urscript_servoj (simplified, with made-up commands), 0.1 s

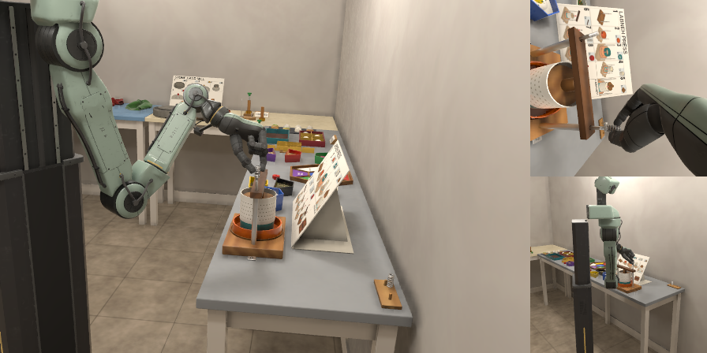R joints -78 12 131 -46 -100 -20, 342 395 269, 59 -29 -76, 52 85 9, 3, tips 21 40 149, 22 71 150, 8 54 75, -13 52 68. Torso joints 731. Base. Camera 1039 -694 632, -50 82 -29, 84 54 5
servoj([-1.3604, 0.2041, 2.2944, -0.8035, -1.7487, -0.3486])
rq_move(248)
set_thumb([0.021, 0.040, 0.149])
set_index([0.022, 0.071, 0.150])
set_middle([0.008, 0.054, 0.075])
set_ring([-0.013, 0.052, 0.068])
set_torso([0.731])
set_base([0.000, 0.000, 0.0000])

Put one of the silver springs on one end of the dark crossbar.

servoj([-1.3604, 0.1918, 2.2875, -0.8012, -1.7352, -0.3343])
rq_move(255)
set_thumb([0.022, 0.050, 0.146])
set_index([0.023, 0.061, 0.147])
set_middle([0.008, 0.054, 0.076])
